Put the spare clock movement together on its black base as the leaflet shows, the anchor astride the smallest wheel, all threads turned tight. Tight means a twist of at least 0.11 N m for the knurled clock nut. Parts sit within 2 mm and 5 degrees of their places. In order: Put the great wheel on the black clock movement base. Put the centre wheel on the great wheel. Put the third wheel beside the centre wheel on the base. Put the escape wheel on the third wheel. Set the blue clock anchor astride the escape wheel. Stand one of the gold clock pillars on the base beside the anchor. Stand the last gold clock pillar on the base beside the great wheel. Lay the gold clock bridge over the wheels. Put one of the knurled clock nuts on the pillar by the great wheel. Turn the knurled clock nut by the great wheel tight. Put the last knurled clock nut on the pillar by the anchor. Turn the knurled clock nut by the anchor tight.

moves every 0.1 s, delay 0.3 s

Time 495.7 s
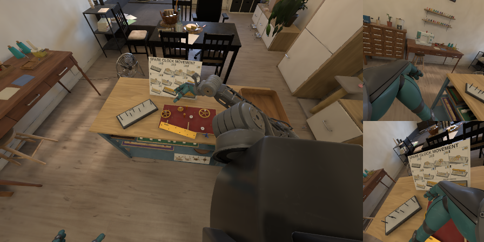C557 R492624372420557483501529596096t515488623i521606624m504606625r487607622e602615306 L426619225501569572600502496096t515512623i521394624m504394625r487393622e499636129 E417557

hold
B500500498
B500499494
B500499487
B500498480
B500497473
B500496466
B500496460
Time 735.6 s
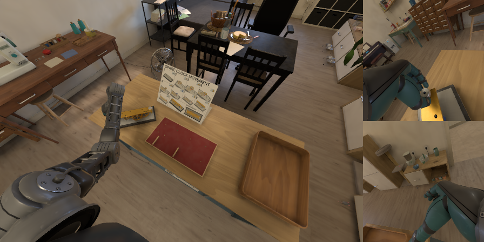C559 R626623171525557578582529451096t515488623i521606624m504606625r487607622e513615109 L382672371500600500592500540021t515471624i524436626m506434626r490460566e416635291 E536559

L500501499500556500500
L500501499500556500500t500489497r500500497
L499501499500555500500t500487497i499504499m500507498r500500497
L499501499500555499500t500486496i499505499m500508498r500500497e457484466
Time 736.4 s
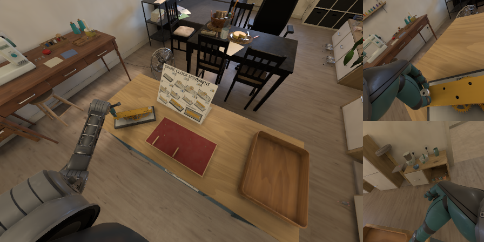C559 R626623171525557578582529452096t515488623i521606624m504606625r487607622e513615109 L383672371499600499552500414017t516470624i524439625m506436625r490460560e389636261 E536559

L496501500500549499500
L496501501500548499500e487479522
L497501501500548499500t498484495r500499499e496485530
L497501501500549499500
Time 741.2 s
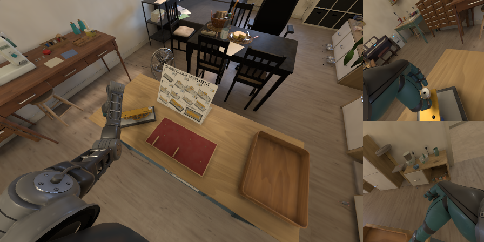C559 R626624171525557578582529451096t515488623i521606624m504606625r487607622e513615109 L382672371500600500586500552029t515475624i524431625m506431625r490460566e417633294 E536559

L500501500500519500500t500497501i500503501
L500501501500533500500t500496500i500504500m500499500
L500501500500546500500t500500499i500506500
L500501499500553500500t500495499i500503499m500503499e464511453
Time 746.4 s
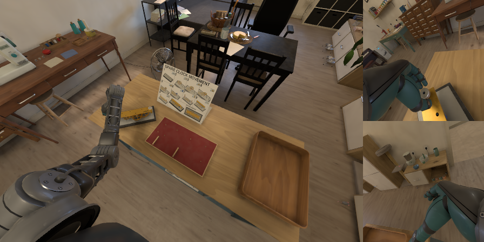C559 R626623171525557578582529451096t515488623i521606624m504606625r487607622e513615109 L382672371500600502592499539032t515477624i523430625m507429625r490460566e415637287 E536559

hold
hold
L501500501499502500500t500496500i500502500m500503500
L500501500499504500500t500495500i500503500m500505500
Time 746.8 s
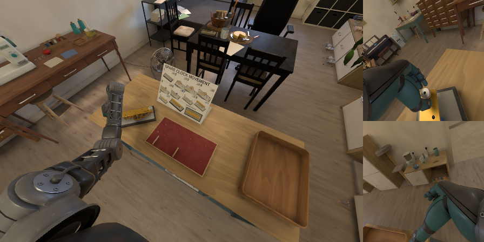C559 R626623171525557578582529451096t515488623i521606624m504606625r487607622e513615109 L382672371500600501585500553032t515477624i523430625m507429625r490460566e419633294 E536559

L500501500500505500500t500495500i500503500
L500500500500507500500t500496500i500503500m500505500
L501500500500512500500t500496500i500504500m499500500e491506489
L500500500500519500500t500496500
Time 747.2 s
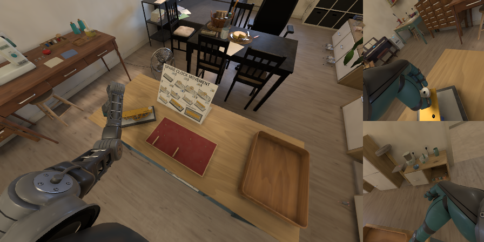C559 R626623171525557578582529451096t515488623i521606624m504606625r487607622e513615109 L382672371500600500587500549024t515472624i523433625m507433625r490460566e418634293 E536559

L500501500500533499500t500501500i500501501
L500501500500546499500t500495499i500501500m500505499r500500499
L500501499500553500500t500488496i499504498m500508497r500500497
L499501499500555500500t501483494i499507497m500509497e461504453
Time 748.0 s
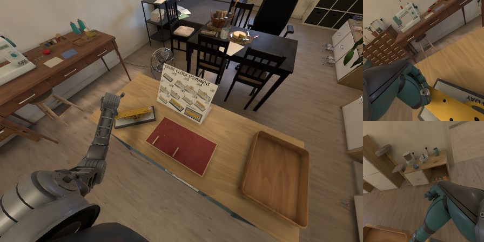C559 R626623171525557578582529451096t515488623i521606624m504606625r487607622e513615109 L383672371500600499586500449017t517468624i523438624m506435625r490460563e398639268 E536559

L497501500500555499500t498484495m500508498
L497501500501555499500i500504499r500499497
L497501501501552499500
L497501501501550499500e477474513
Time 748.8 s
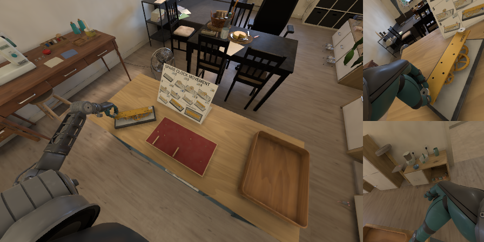C559 R626624171525557578582529451096t515488623i521606624m504606625r487607622e513615109 L383672371499600500462500408017t517469624i524438624m506436625r490458557e372622259 E536559

L499501503500554499500
L500501503500552500500
L500500503500544500500t496484494i499503499r500499500
L500499502500525499500
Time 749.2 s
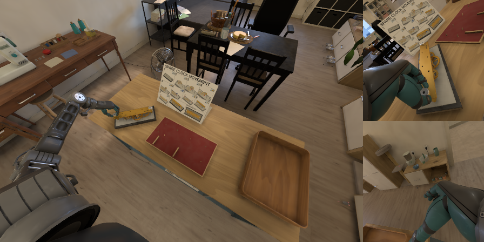C559 R626623171525558578582529451096t515488623i521606624m504606625r487607622e513615109 L383672370500600500410500457017t518469624i524438624m506436625r490458556e371614273 E536559

L500499502500509499500
L501500502
hold
L501500501500500500500t495484495m500508497
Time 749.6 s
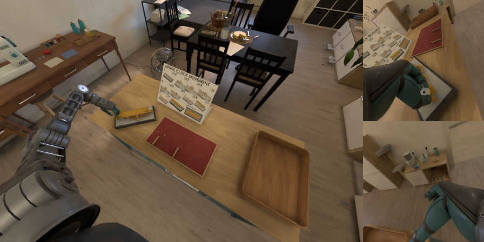C559 R626623171525557578582529451096t515488623i521606624m504606625r487607622e513615109 L382672370500600500400500505017t518469624i524437624m506436625r490457556e376607291 E536559

hold
hold
hold
L501500502499491500500t497488497i499503500m500506498
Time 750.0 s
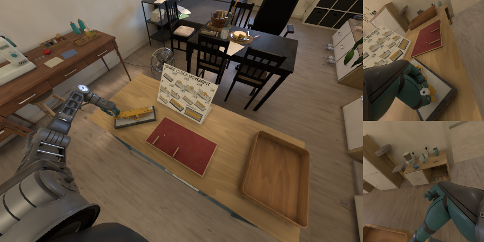C559 R626623171525557578582529451096t515488623i521606624m504606625r487607622e513615109 L382672370500600501400500506017t517469624i524437624m506435625r490457556e377607291 E536559

L501500503499481500500t499496499i500501500m500502499
L501501503500465500500t500501500i500499500m500499500
L501502502500452501500t500503500i500496500m500497500
L500501501500445500500t500503500i500495500m500495500
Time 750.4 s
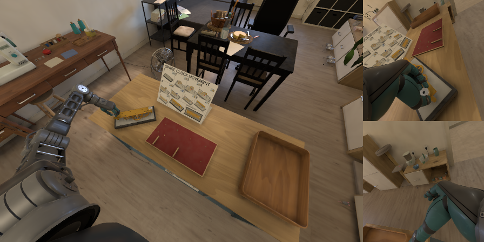C559 R626623171525557578582529451096t515488623i521606624m504606625r487607622e513615109 L382672370500600500400500499018t516469624i524438625m507435625r490457556e376607290 E536559

L499499500501444500500
L499498501501446500500t501501500i500499500e504524456
L500498501501448499500t500502500r500501502
L501499501501449499500t499502500i500499500r500502506e515524474
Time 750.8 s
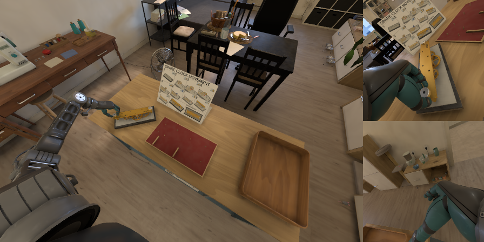C559 R626623171525557578582529451096t515488623i521606624m504606625r487607622e513615109 L382673371499600499421499439026t516474624i524433625m507431625r490457556e370614273 E536559

L500500501500450500500t499502500r500503507
L500500501500449500500i500498500r500502506
L501500502500447501500r500501504
L501499501500444501500i500499501r500500503
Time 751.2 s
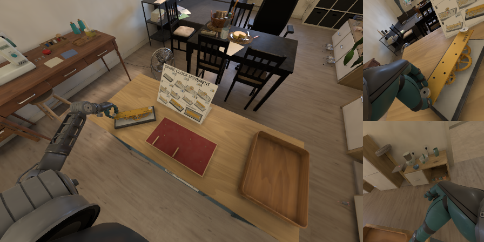C559 R626623171525557578582529451096t515488623i521606624m504606625r487607622e513615109 L382672371500600500481500402029t516475624i524432625m507430625r490459560e373623258 E536559

L501499502500443501500
L500499501500442501500
L500500501500442501500
L501500501499442501500
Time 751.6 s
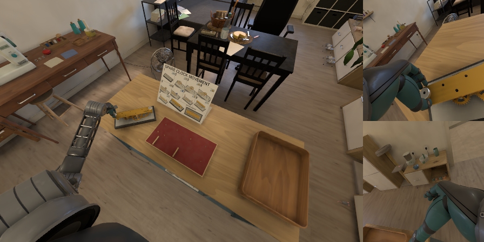C559 R626624171526557578582529451096t515488623i521606624m504606625r487607622e513615109 L382673371501600500554499416031t516476624i524430625m507430625r490460565e385634258 E536559

L501499501499443501500e539497550
L501499501499443501500
L500499500499443501500
L501499499499451500500
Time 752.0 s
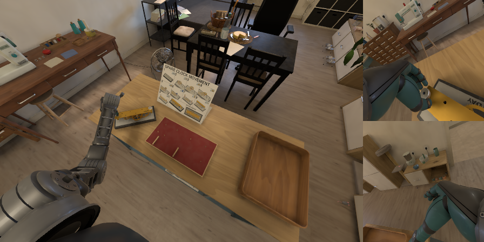C559 R626624171526557578582529451096t515488623i521606624m504606625r487607622e513615109 L382673371501600501598499481031t516476624i524430626m507430625r490460566e403640272 E536559

L501499500498471500500
hold
hold
L501500499500500500500
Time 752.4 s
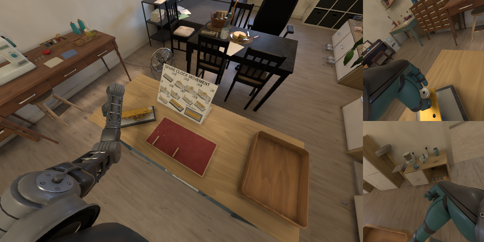C559 R626623172525557578582529451096t515488623i521606624m504606625r487607622e513615109 L382672371500600501587499550031t516476624i524430626m507430625r490460566e417635291 E536559

L501500500
hold
hold
hold
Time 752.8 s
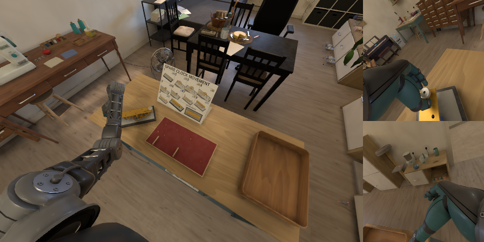C559 R626623171525557578582529451096t515488623i521606624m504606625r487607622e513615109 L383672371500600500585500553031t516476624i524430626m507430625r490460566e418633294 E536559

L499500499
hold
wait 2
L501501500500502500500t499497500i500505500m500503500
L501501500500504500500t499495500i500506500m500505500
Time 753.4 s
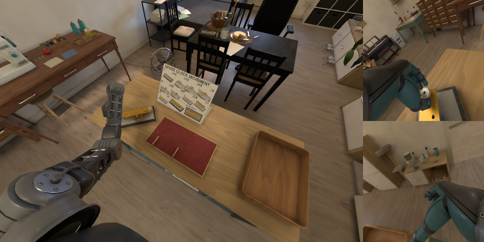C559 R626623171525557578582529451096t515488623i521606624m504606625r487607622e513615109 L382672370500600500585500553031t515476624i524430626m507430625r490460566e418633294 E536559

L500501499500505500500i500507499m500505500
L500500500500507500500t500496500i500507499m500505500
L501500500500512500500t500496500i500501500m500505500
L501500500500519500500t501498500i499501500m500501500
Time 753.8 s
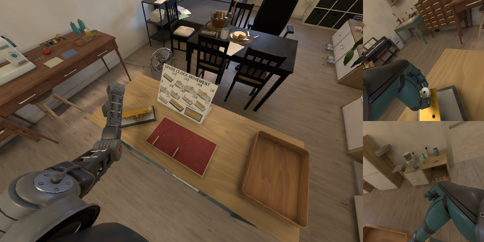C559 R626623171525557578582529451096t515488623i521606624m504606625r487607622e513615109 L382672370500600500587500550023t515473624i524435626m507433625r490460566e418633293 E536559

L501501500500533499500t501492498i499504499m500504498r500500499e479512471
L500501500500546499500t501489497i499507498m499506497r500500497
L500501500500553500500
L500501500500555500500t500488497i499507498r500500497
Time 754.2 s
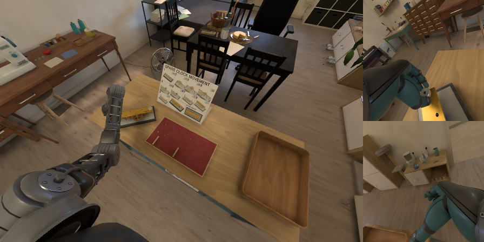C559 R626623171525557578582529451096t515488623i521606624m504606625r487607622e513615109 L382672370500600500595500531020t515471625i524436626m507435626r490460566e416636289 E536559

L500501500500555499500t500487496i498507498m500506498r500500497e459498456
L499501500501555499500t501485495i498508497m500507497
L499501499501555499500r500500497
L499501499500556499500
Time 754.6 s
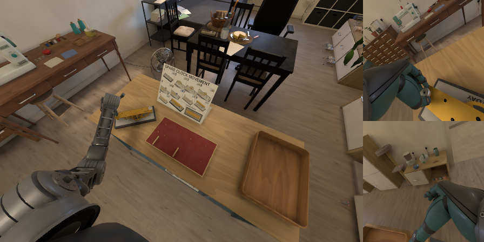C559 R626623171525557578582529451096t515488623i521606624m504606625r487607622e513615109 L382673371499600499591500458018t515470624i524438625m506436625r490460562e403640272 E536559

L499501500500556499500r500499497
L499501500500555499500
L498501499500552499500
L498501500500549499500t500485496r500499499
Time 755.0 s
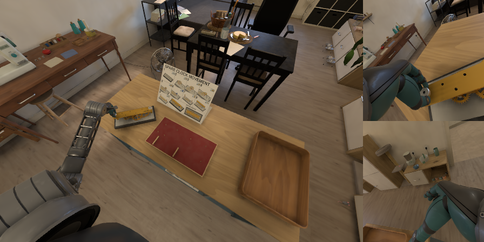C559 R626623171525557578582529451096t515488623i521606624m504606625r487607622e513615109 L383672371499600499533499406017t515470624i523438625m505437625r490460559e386634258 E536559

L498502500500548499500
L499501500500548499500
L499501500500549499500t500485495r500499499
L499502500499552499500
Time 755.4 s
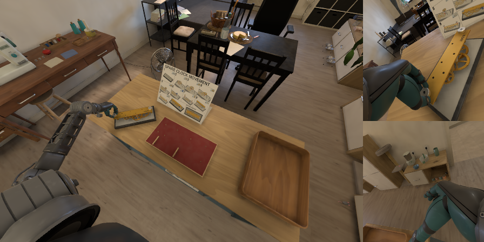C559 R626623171525557578582529452096t515488623i521606624m504606625r487607622e513615109 L383672371499600500462499408017t515470624i523438625m505437624r490458557e372621258 E536559

L500502501499554499500
L500501501499552499500
L500500500499545499500
L500500500499527500500t499484495i499507498m501505498
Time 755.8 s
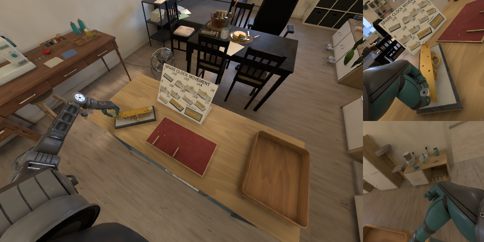C559 R626623171525557578582529451096t515488623i521606624m504606625r487607622e513615109 L383672371499600500411500455017t515470624i523438625m505437624r490457556e370614272 E536559

hold
L500500500500502500500
hold
hold
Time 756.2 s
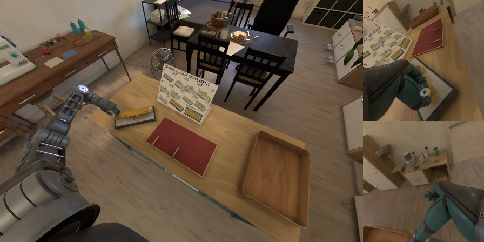C559 R626623171525557578582529451096t515488623i521606624m504606625r487607622e513615109 L382672371500600500400500505017t515471624i524438625m506437624r490457556e376607290 E536559

L500501500499492500500t500489497i499505499m500504499
L501501500499482500500t500497500i500501500m500501500
L501501500499466500500t500501500i500499500m500499500
L500502500499452500500t500503500i500496500m500497500
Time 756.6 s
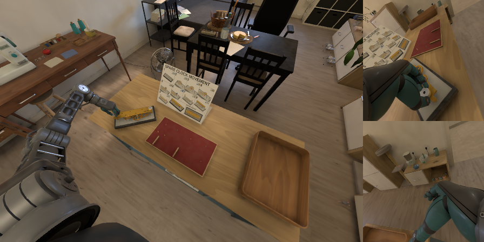C559 R626623171525557578582529451096t515488623i521606624m504606625r487607622e513615109 L382672371500600501400500505018t514470624i524438625m507437624r490457556e376607291 E536559

L499501499500444500500t500504500i500495500m500495500
L499500499500444500500
L499498500501447500500t501502500i500497500r500501503e504524456
L500499501501450500500i500497500m500498500r500502506
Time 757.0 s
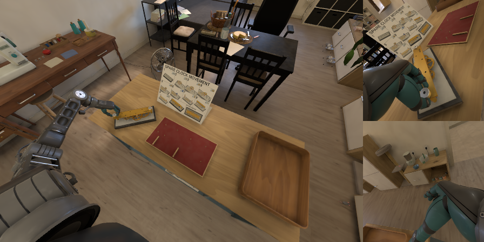C559 R626623171525557578582529451096t515488623i521606624m504606625r487607622e513615109 L383673371500600499410499455024t514474624i524435625m507434625r490457556e371612279 E536559

L501500501501451500500r500503506e515524474
L500500501500451500500r500501506
L500499501500450500500r500500504
L501500501500447500500r500500503
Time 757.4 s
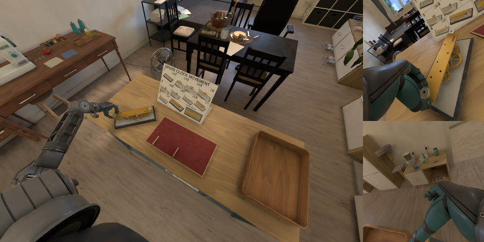C559 R626623171526557578582529451096t515488623i521606624m504606625r487607622e513615109 L383673371500600500463500407030t514476624i524431625m507431625r490459560e371620261 E536559

L501500501500444501500
L501500501500443501500r500500501
L501499501500443501500
L500499501499443501500
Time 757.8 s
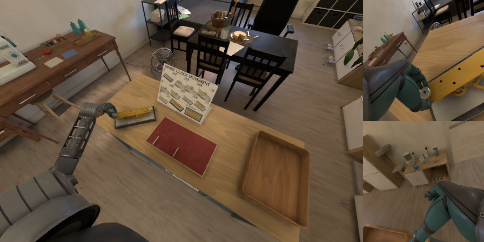C559 R626623171525557578582529451096t515488623i521606624m504606625r487607622e513615109 L382673371501600500534500406031t515476624i524430625m507430625r490460565e381630256 E536559

L501500501499442501500e542506546
L501500501499442501500
L501500500499443500500
L501499500498443500500
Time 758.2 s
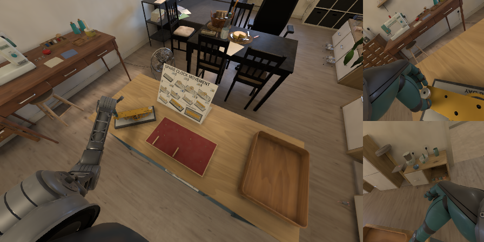C559 R626623171526557578582529451096t515488623i521606624m504606625r487607622e513615109 L382673371501600501591500459031t515476624i524430625m507430625r490460566e398640267 E536559

L501499500498450500500
L501499500498470500500
L500500498499489500500
L500501498499498500500
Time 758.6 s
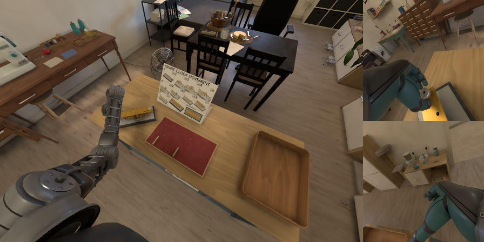C559 R626623171525557578582529451096t515488623i521606624m504606625r487607622e513615109 L382672371500600501593499537031t515476624i524430625m507430625r490460566e414637286 E536559

hold
hold
hold
L500500499500502500500t500498500i500501500m500501500
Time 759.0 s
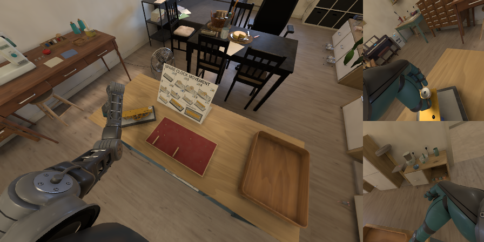C559 R626623171525558578582529451096t515488623i521606624m504606625r487607622e513615109 L382672370500600500585500553031t515476624i524430625m507430625r490460566e418633294 E536559

L500500499500504500500t500496500i500504500m500504500
L500500499500505500500t500496500
L500500500500507500500t500496500i500504500m500504500e493503494
L500500500500512500500t500496500i500504500m500504500
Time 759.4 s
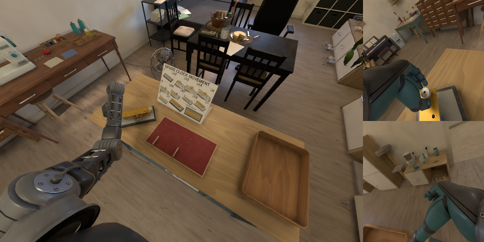C559 R626623171525557578582529451096t515488623i521606624m504606625r487607622e513615109 L382672370500600500586500552029t515475624i524431625m507431625r490460566e418633294 E536559

L500501500500518500500t500496500i500504500m500499500
L500501500500532500500t500501500i500505500
L500501500500546499500t501496499i499501500m500502500
L500501499500554499500t501490497i499504498m499506498r500500498
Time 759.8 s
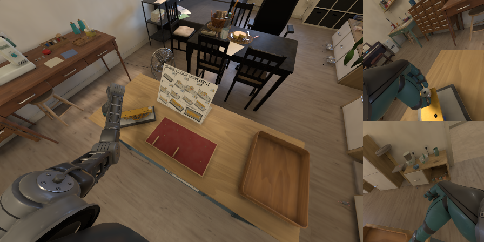C559 R626623171525557578582529451096t515488623i521606624m504606625r487607622e513615109 L382672370500600500592500540021t515471624i524435625m507435625r490460566e416635291 E536559

L500501499500556500500t501484496i499506498m499508498r500500497e460504452
L499501499500556500500t500484495i499507498r500500497
L499501499500555500500t500484495i499507498m500508498r500500497
L498501499500555499500r500500497
